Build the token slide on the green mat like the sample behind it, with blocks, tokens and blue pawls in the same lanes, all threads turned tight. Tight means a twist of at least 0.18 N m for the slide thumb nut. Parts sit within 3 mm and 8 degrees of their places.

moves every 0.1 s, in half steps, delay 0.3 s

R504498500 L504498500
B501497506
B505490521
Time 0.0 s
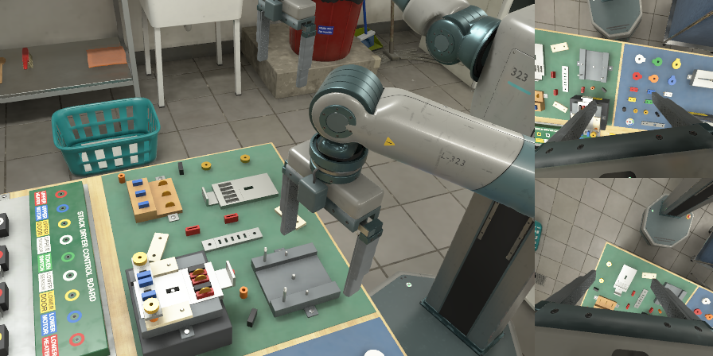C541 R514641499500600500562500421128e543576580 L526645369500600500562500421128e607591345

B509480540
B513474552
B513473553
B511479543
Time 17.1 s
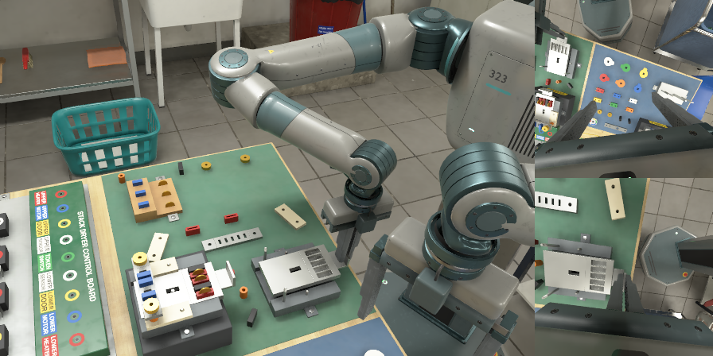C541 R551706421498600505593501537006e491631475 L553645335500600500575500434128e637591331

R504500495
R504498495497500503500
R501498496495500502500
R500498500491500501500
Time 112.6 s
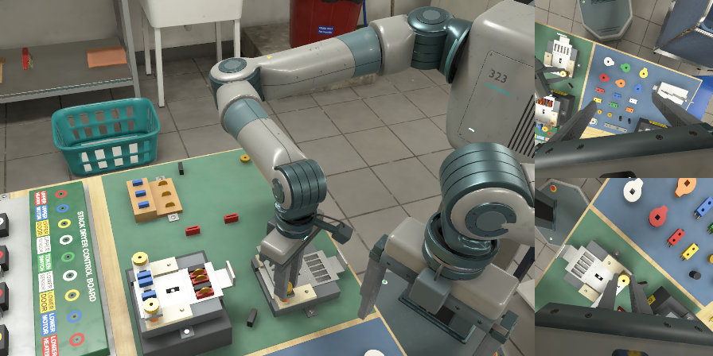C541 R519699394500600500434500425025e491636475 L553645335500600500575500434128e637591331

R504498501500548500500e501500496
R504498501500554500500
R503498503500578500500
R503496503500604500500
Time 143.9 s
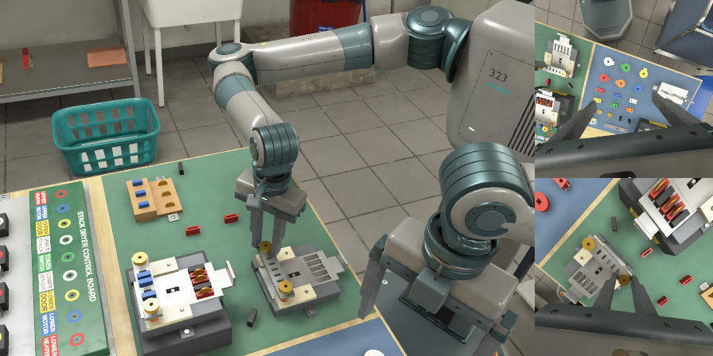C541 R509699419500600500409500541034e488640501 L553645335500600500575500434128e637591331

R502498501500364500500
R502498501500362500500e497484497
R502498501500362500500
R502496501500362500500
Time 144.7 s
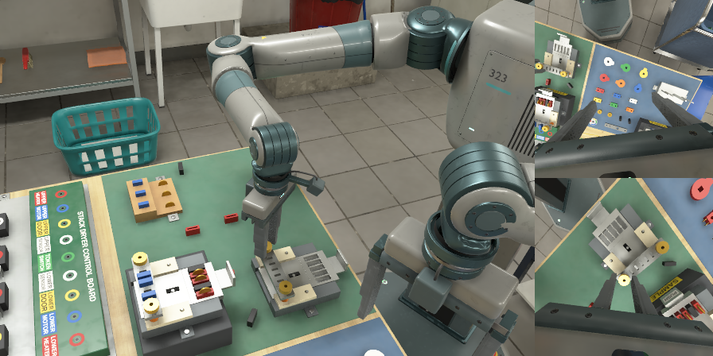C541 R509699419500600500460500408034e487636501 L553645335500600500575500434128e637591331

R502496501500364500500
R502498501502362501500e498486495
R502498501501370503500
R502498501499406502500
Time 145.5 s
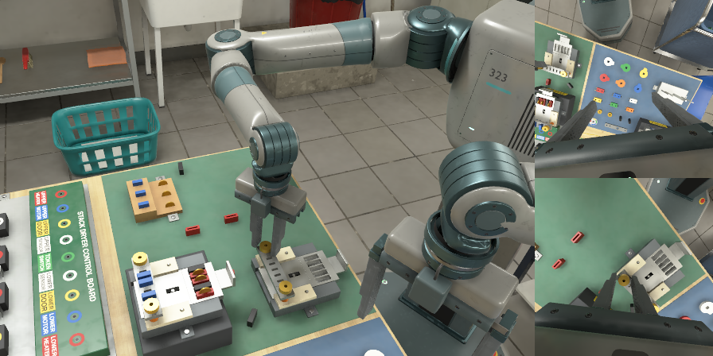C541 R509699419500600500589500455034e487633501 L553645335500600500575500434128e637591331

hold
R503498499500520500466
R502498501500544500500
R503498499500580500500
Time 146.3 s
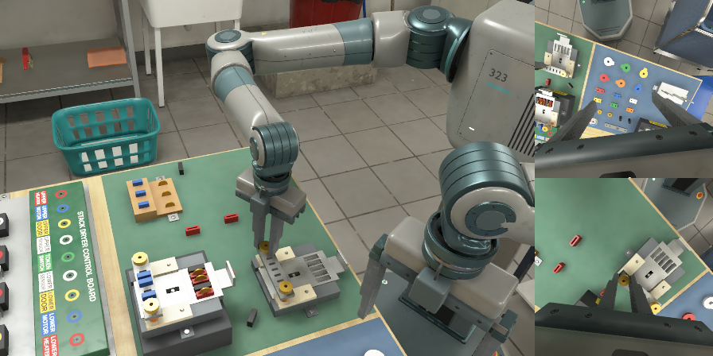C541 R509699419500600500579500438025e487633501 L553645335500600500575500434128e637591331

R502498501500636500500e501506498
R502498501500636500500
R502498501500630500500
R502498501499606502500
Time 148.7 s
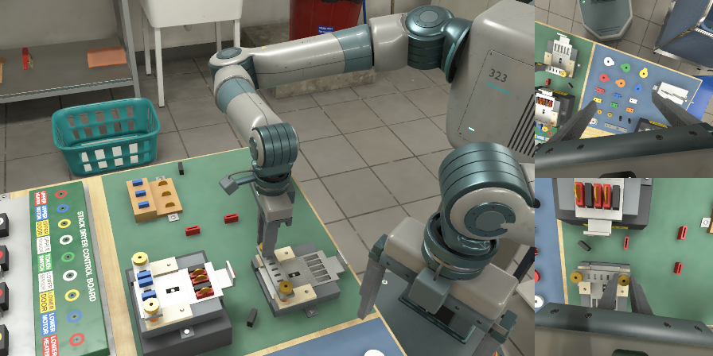C541 R509699419499600500476500597025e489643501 L553645335500600500575500434128e637591331

R506496502500548500500
R506496502500574500500
R506496502500600500500
R506496502498624499500
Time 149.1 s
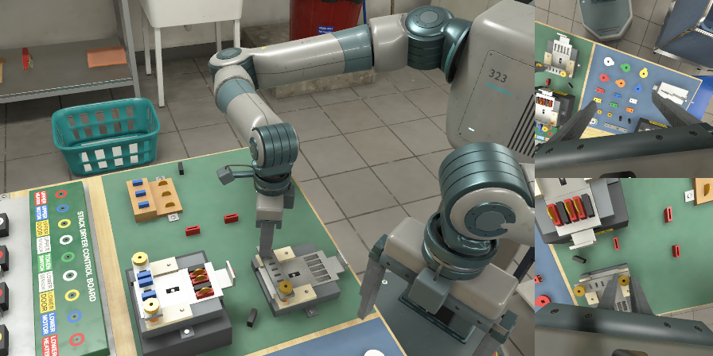C541 R509699419499600500506500600025e489643501 L553645335500600500575500434128e637591331

R504496500498624499500
R504496500498592499500
R504496500500550500500
hold
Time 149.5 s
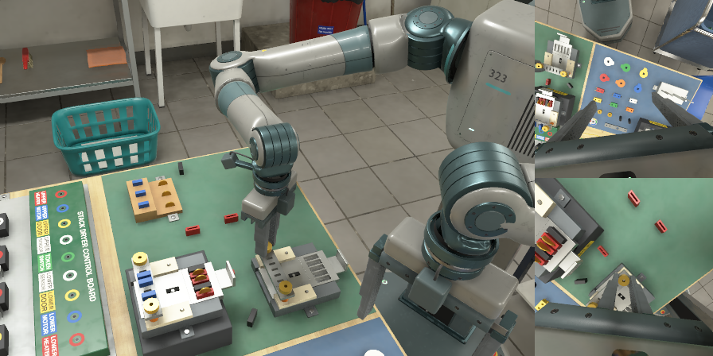C541 R509699419499600500559500581025e489645500 L553645335500600500575500434128e637591331

hold
hold
hold
R504496500500484500510
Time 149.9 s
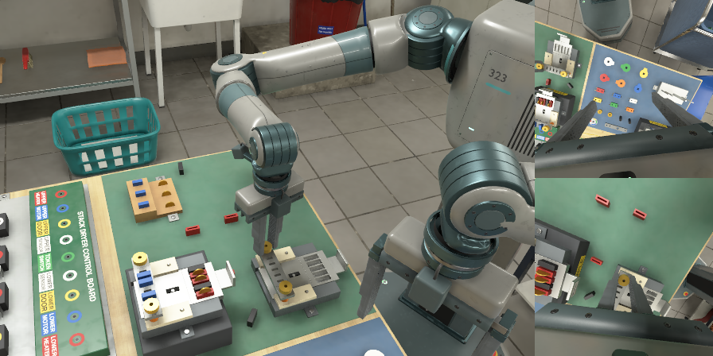C541 R509699419500600500580500559025e490647500 L553645335500600500575500433128e637591331

R504496500500464500500
R504496501500426500500
R502498501500394500500
R502498501500370500500e495482502
R502498501500362500500
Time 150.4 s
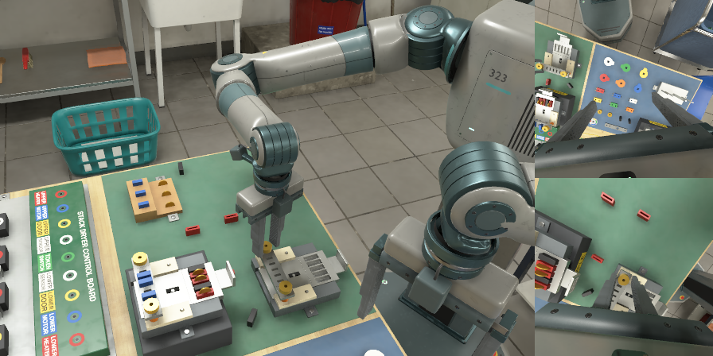C541 R509699419500600500573500568035e490647500 L553645335500600500575500434128e637591331

R502498501500358500500
R502498501500358500500
R503498499500358500500
R504498501500358500500
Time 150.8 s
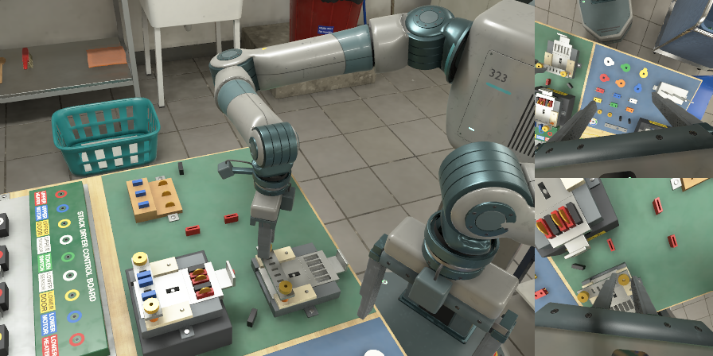C541 R509699419500600500520500598035e489644501 L553645335500600500575500434128e637591331

R504498501500358500500
R504496501500356500500e496484499
R502496501500358500500
R503496499500358500500
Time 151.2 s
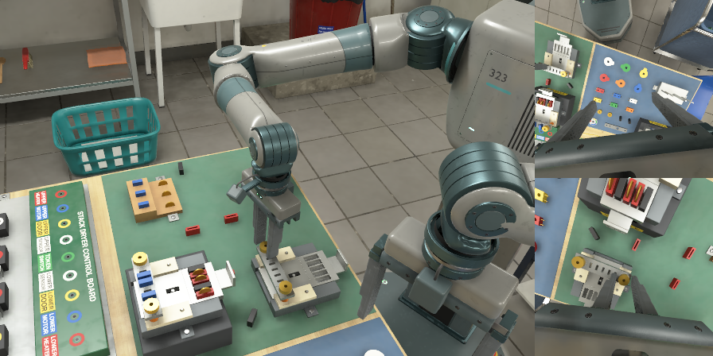C541 R509699419500600500442500581035e489642501 L553645335500600500575500434128e637591331

R502498501500358500500
R502498501500358500500
R502498501500358500500
R502498501500358500500e497484497
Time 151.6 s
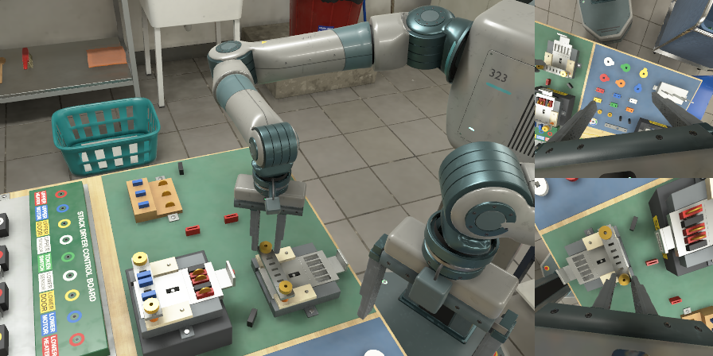C541 R509699419500600500400500503035e488639501 L553645335500600500575500434128e637591331

R503498499500356500500
R502498501500356500500
R504498501500358500500
R504498501500358500500
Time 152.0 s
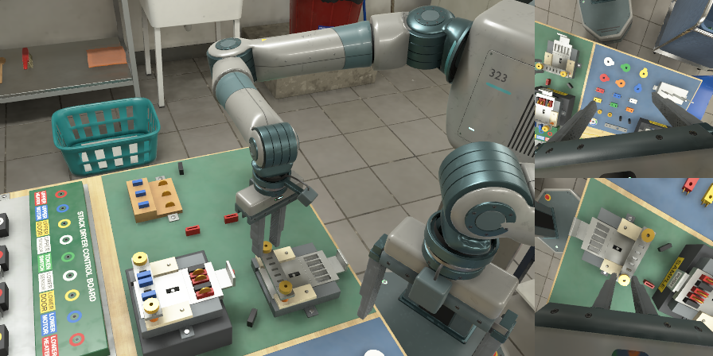C541 R509699419500600500430500429035e488638501 L553645335500600500575500434128e637591331

R504496501500358500500
R503496499500358500500
R503496499500358500500
R503498499500364500500e498488493
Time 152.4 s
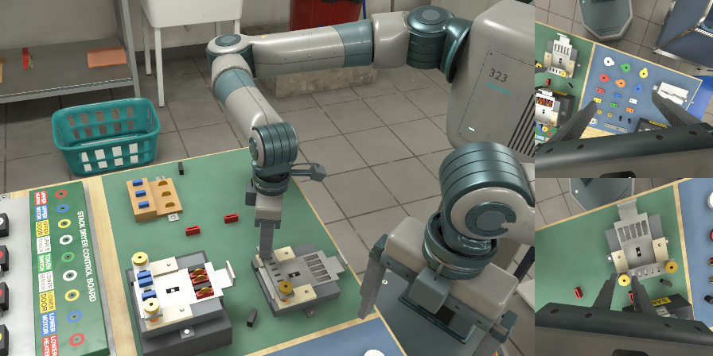C541 R509699419500600500505500400035e487636501 L553645335500600500575500434128e637591331

R504498501500402500500
hold
R502498501499482502500
hold
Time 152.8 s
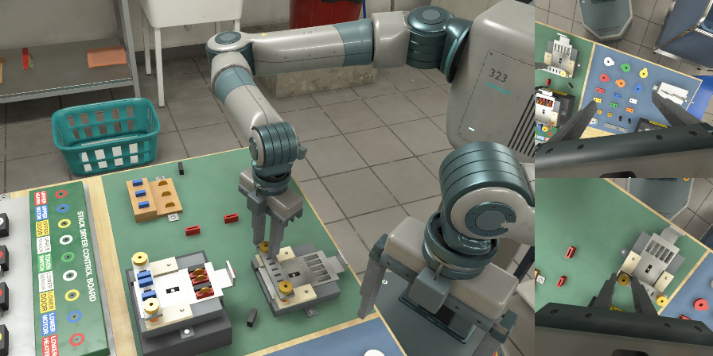C541 R509699419500600500575500434035e487634501 L553645335500600500575500434128e637591331

hold
hold
R504498501500520500465
R504498501500542500500
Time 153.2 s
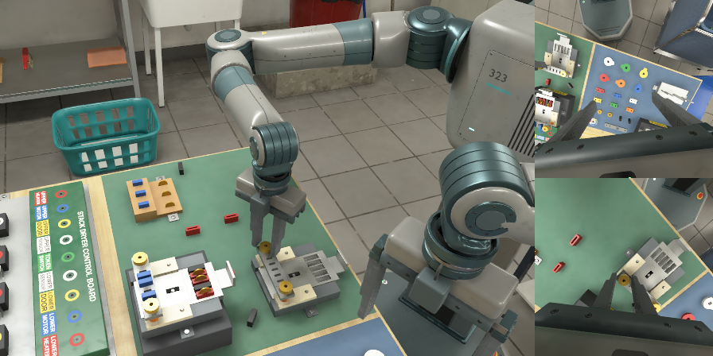C541 R509699419500600500584500445035e487633501 L553645335500600500575500434128e637591331

R502498501500576500500
R502498501500602500500
R502498501500620500500
R502498501500626500500
R502498501500628500500
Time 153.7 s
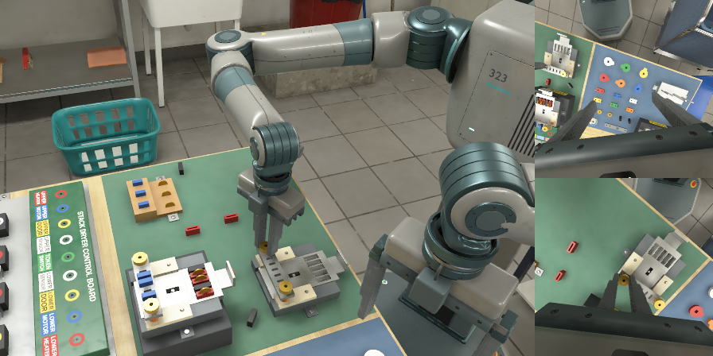C541 R509699419500600500571500430023e487634501 L553645335500600500575500434128e637591331

R502496501500628500500e501506498
R502496501500628500500
R502496501498624499500
R502496501498602499500
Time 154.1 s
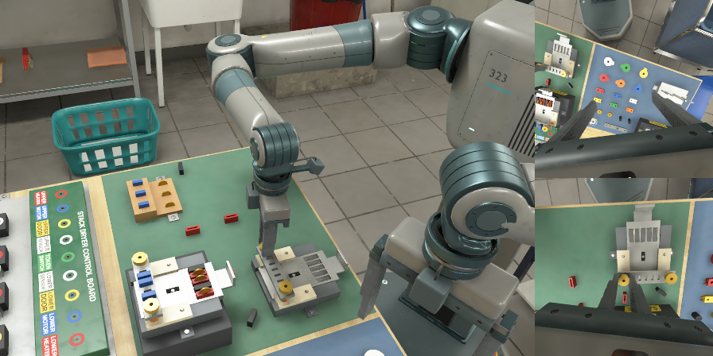C541 R509699419500600500509500400023e487636501 L553645335500600500575500434128e637591331

R501496503500574500500
R501496503500554500500
R501496503500546500500
R501496503500544500500
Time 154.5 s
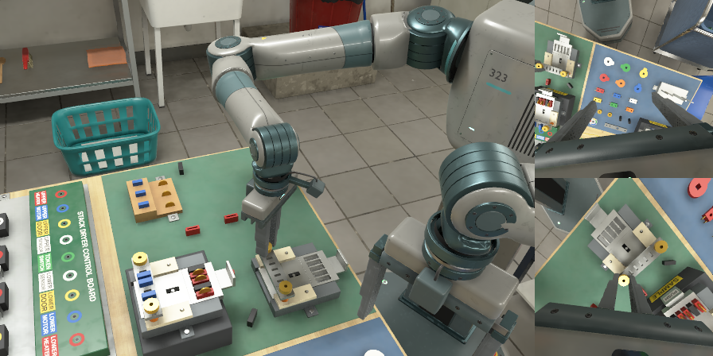C541 R509699419500600500443500418023e487637501 L553645335500600500575500434128e637591331

R503496503499546502500
R503496503500568500500
R503496503500594500500
R503496503500616500500e501508496
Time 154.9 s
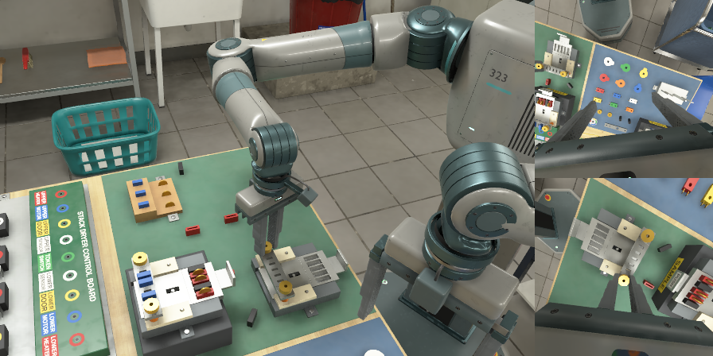C541 R509699419500600500421500439023e488638501 L553645335500600500575500434128e637591331

R503496503500622500500
R503496503500610500500
R503496503500594500500
R503496503500580500500
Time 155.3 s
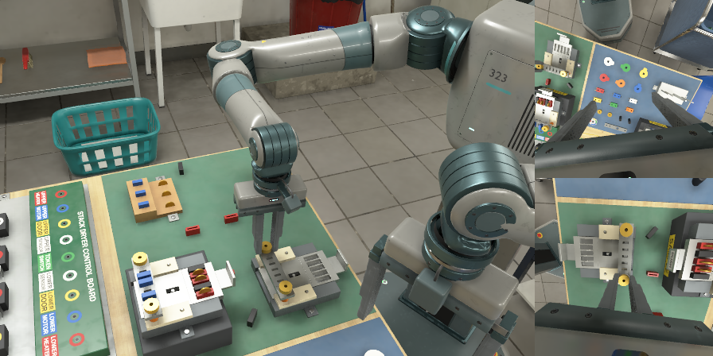C541 R509699419500600500402500482023e488639501 L553645335500600500575500434128e637591331

R503496503500574500500
R503496503500572500500
R503496503500572500500
R504496501500572500500e500502494
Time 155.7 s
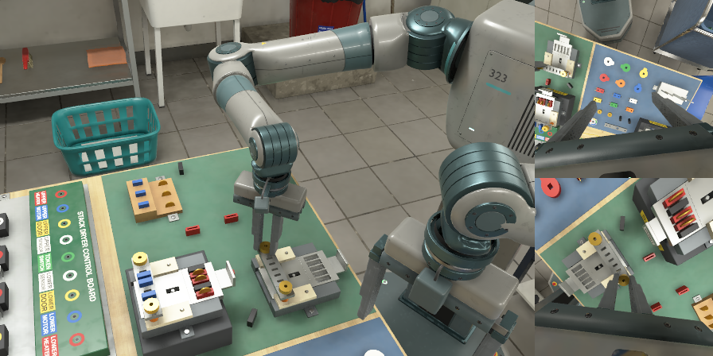C541 R509699419500600500408500539023e488640501 L553645335500600500575500434128e637591331

R504496501500572500500
R506496502500572500500
R506496502500572500500
R506496502500572500500
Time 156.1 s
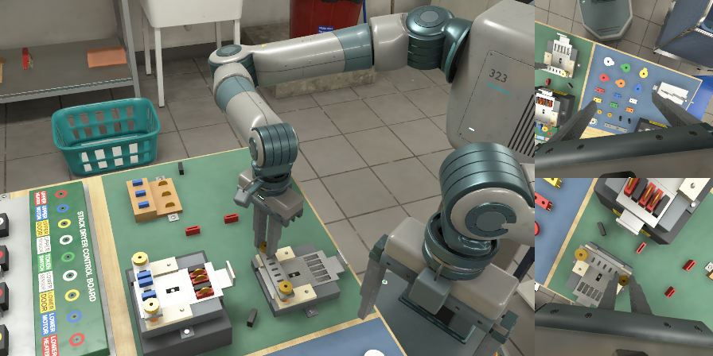C541 R509699419500600500432500573023e488642501 L553645335500600500575500434128e637591331

R506496502500570500500
R506496502500558500500
R504498501500488500500
hold
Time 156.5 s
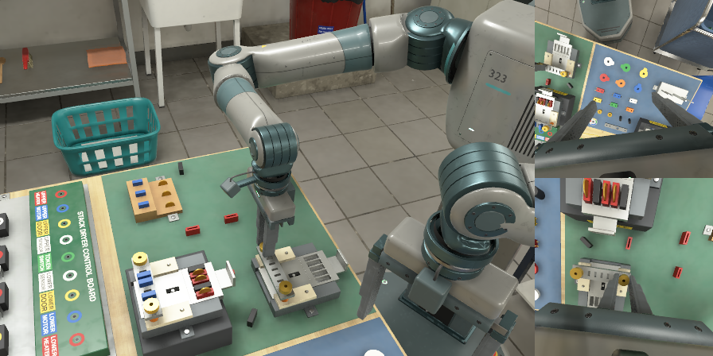C541 R509699419500600500467500595023e489642501 L553645335500600500575500434128e637591331

hold
hold
hold
R504498501500516500500
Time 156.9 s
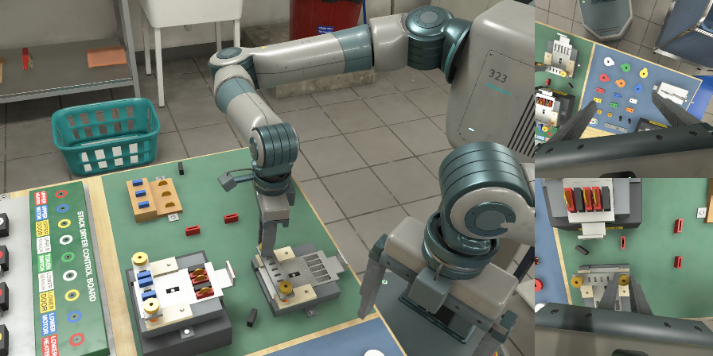C541 R509699419500600500477500597023e489643501 L553645335500600500575500434128e637591331

R504498501500530500500
R504498501500532500500
hold
hold
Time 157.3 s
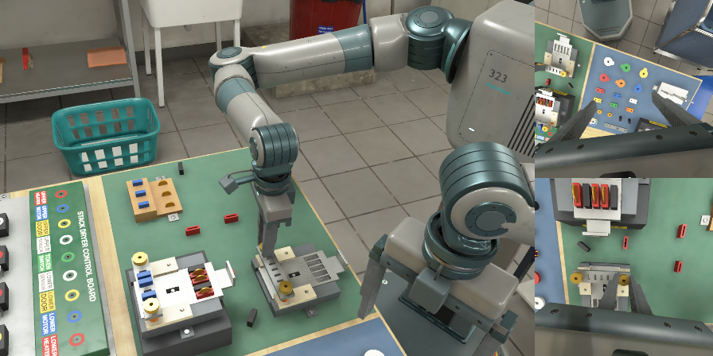C541 R509699419500600500474500597023e489643501 L553645335500600500575500434128e637591331

hold
hold
R502498501500502500511
hold
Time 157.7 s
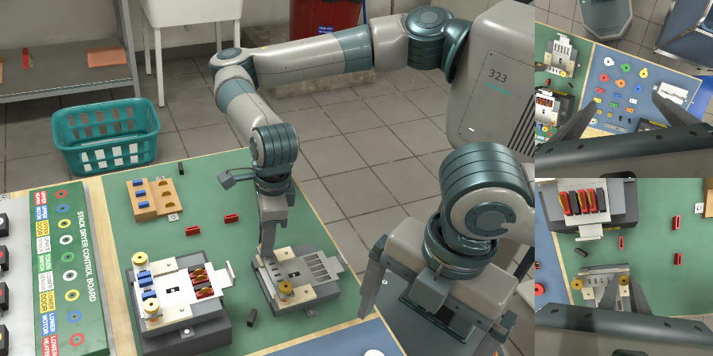C541 R509699419499600500487500599023e489643501 L553645335500600500575500434128e637591331

hold
hold
R503484499
R503462499
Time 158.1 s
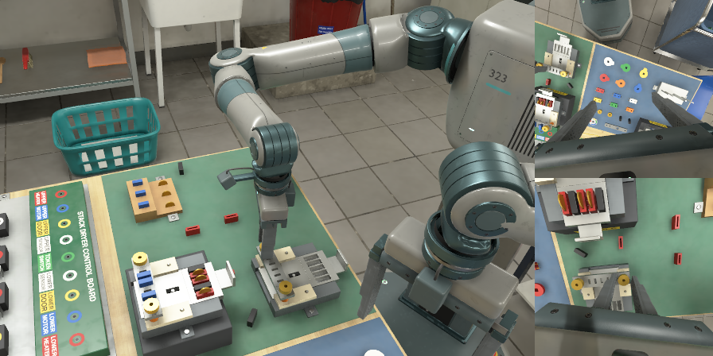C541 R509699419500600500487500599034e489644501 L553645335500600500575500434128e637591331

R484442492500494500500
R454436482500486500500
R426444471500478500500
R413460463500474500500
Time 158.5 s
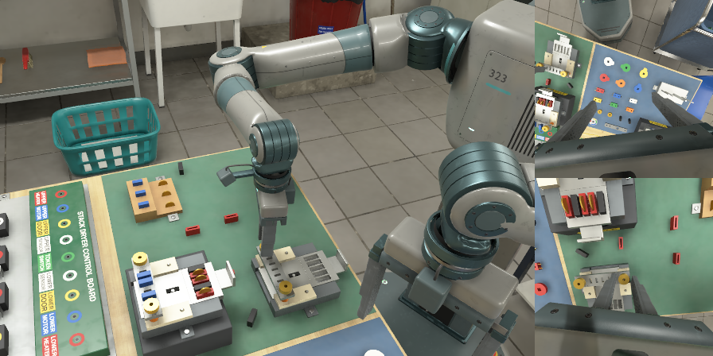C541 R509696419500600500488500599034e489643500 L553645335500600500575500434128e637591331

R420478468502476501500
R439494476502480501500
R463504485
R481506493499494502500
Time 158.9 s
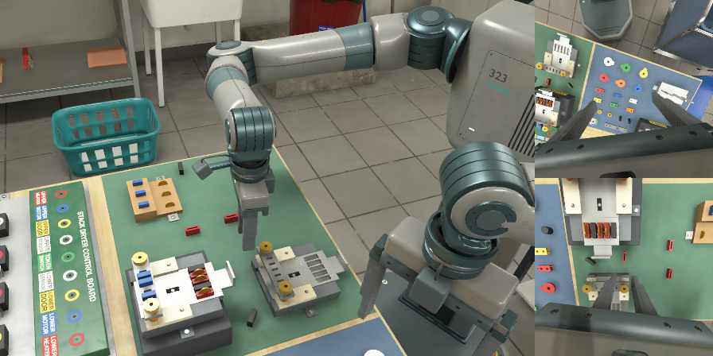C541 R497688414500600500476500597034e488638497 L553645335500600500575500434128e637591331

R493504497
hold
hold
hold
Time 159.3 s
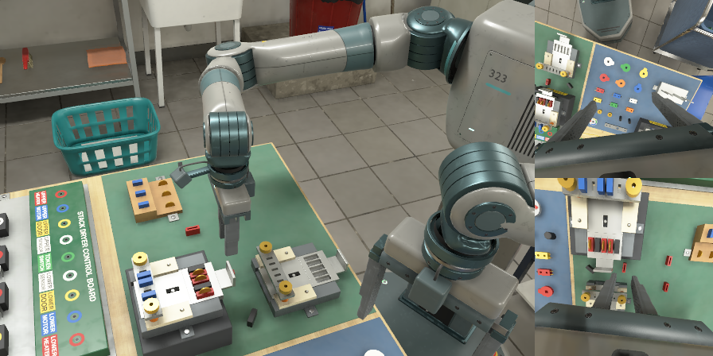C541 R490688411500600501469499595034e488636494 L553645335500600500575500434128e637591331

R502520501500500500487
R499542502
R499564502
R500572500
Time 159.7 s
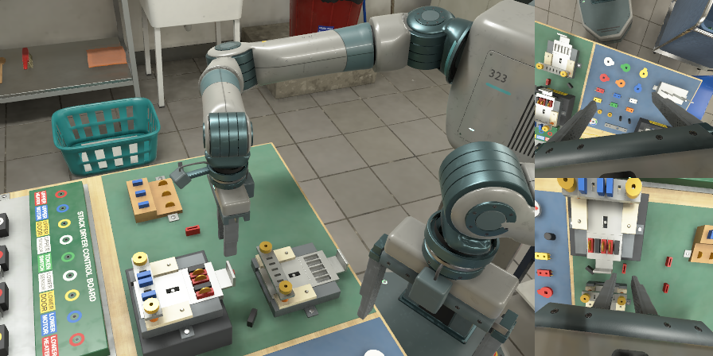C541 R490689411500600500469500595034e488637495 L553645335500600500575500434128e637591331

R502578501
R502578501
R504572501
R502560501
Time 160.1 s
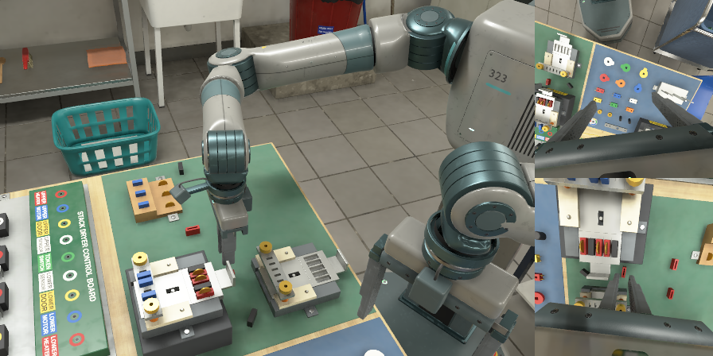C541 R489697411500600501469500595021e489641495 L553645335500600500575500434128e637591331

R504538500
R502518501
hold
hold
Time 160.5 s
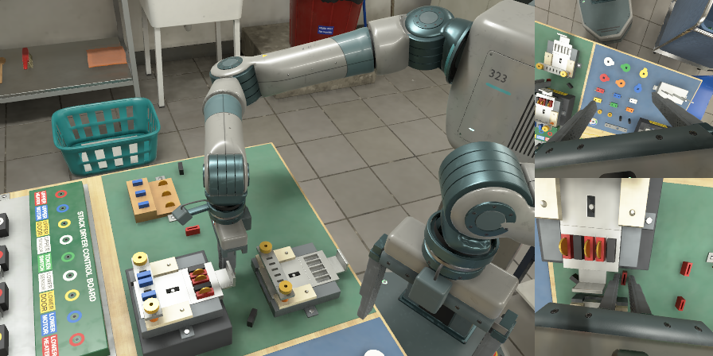C541 R489711411500600501469500595021e490646496 L553645335500600500575500434128e637591331

hold
R502496501498500499479
hold
hold
hold
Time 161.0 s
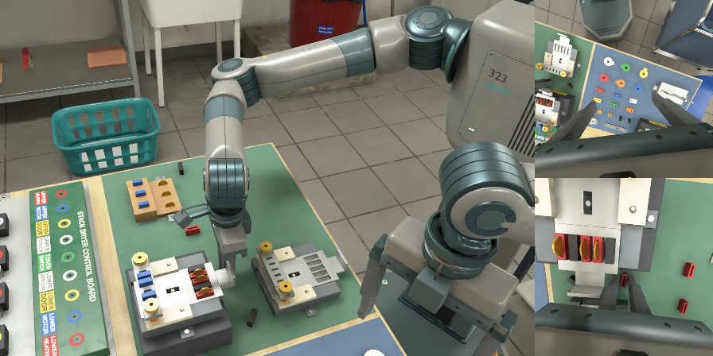C541 R489713411500600500469500595021e490648496 L553645335500600500575500434128e637591331

R504494500
R504472500
R504446500e493472491
R513412499
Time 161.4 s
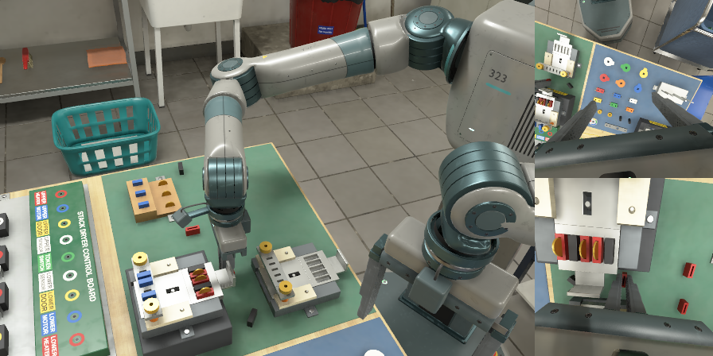C541 R489713411501600500469501595010e490648497 L553645335500600500575500434128e637591331

R529394498498500499500
R563402497497498497500
R597426495494496493500
R623458495493496491500
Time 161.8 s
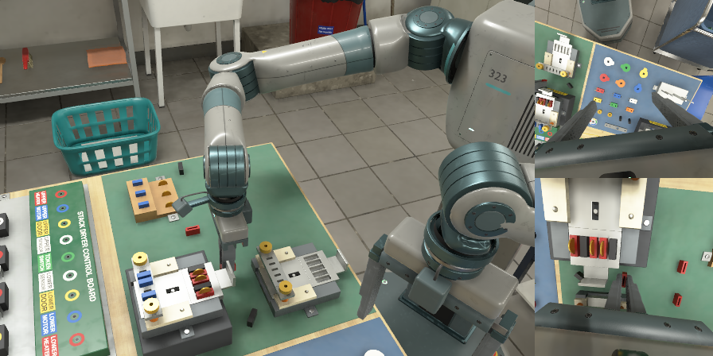C541 R490704411500600499469501595010e489644497 L553645335500600500575500434128e637591331

R636480494491494490500
R639492493491494490500
R637500492491494490500
R627508494491496490500
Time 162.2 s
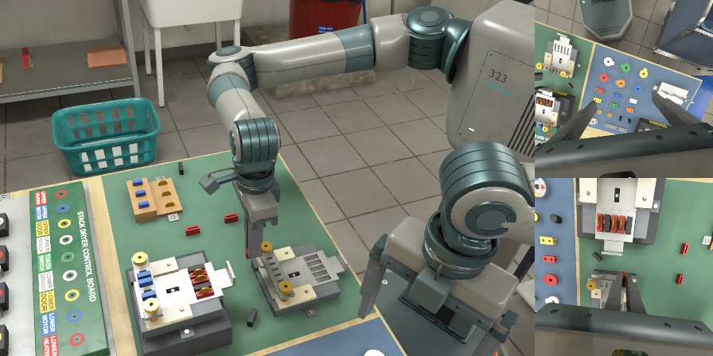C541 R505692410503600496467505594010e488640496 L553645335500600500575500434128e637591331

R616520494491496490500
R592532496
R570544498496498494500
R544550498497498497500
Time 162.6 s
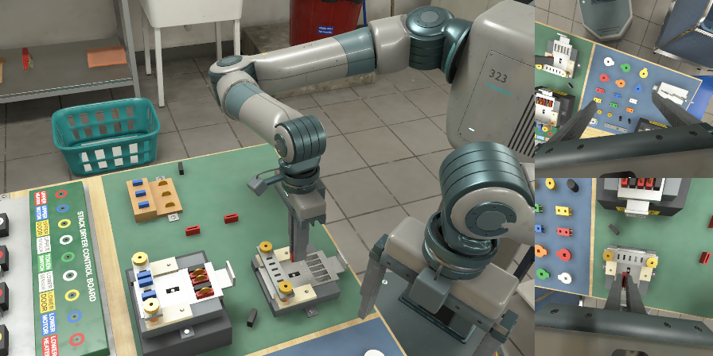C541 R527692409508599491465512593010e490644492 L553645335500600500575500434128e637591331

R524550499
R511540500
R506528502
R504516501
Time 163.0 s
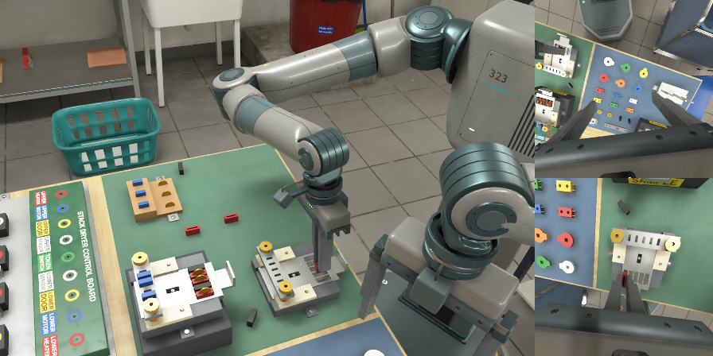C541 R538700409511599488464515592010e492650490 L553645335500600500575500434128e637591331

hold
R502502501
hold
hold
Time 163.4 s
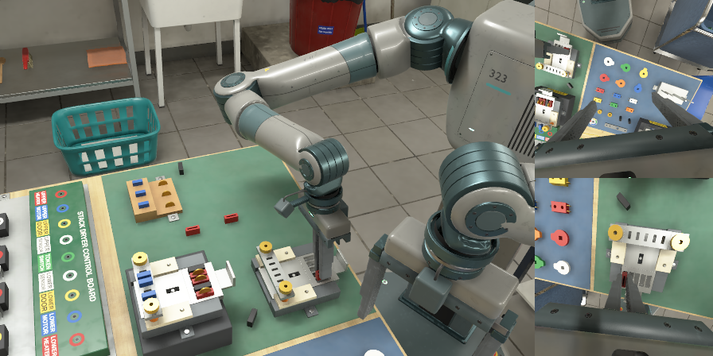C541 R539705409512599488464516592010e493653491 L553645335500600500575500434128e637591331

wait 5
R504500501
R506504502
R507508503500498500500
R506508502
R504506501
R499502502
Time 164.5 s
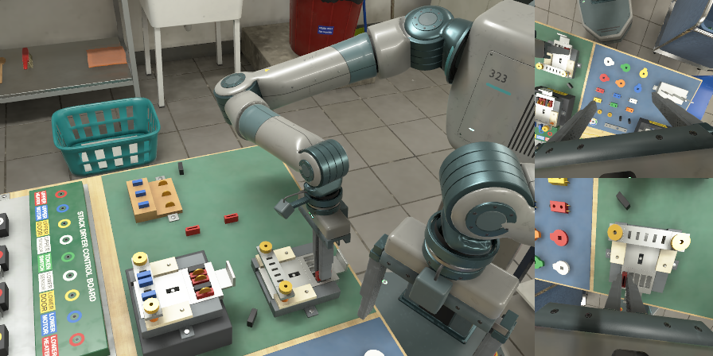C541 R539705409512599488464516592010e493654491 L553645335500600500575500434128e637591331

R496500505
R494500504506500507500
R497500501512500513500e502488458
R500502500520500519500
